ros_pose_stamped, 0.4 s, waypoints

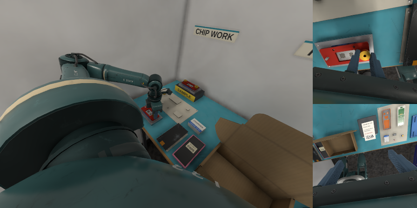R 372 -256 406, 0 0 -100, 0 -100 0, 110. L 312 376 48, -2 0 -100, -38 -92 0, 25. Base. Head 52 44. Camera 80 65 502, 45 57 -69, 79 -62 0
right_pose: {position: {x: 0.3716, y: -0.2560, z: 0.4063}, orientation: {x: -1.000, y: 0.001, z: 0.000, w: 0.000}}
right_gripper: {position: 0.1100}
left_pose: {position: {x: 0.3118, y: 0.3761, z: 0.0477}, orientation: {x: -0.981, y: 0.196, z: 0.010, w: 0.000}}
left_gripper: {position: 0.0247}
base: {forward: 0.0000, left: 0.0000, turn_left: 0.000}
head: {pan: 0.906, tilt: 0.761}

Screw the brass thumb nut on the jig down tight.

left_pose: {position: {x: 0.3118, y: 0.3760, z: 0.0481}, orientation: {x: -0.995, y: 0.095, z: 0.010, w: -0.001}}
left_gripper: {position: 0.0397}
base: {forward: -0.0001, left: -0.0001, turn_left: 0.000}
head: {pan: 0.904, tilt: 0.761}
